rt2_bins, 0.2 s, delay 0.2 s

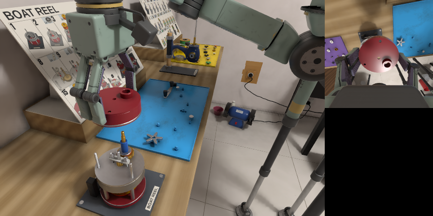R 691 217 205, 0 0 -100, -40 -92 0, 95. Camera 586 512 387, 5 -84 -55, -100 -6 1

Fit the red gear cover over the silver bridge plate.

0 126 140 118 128 128 175 74
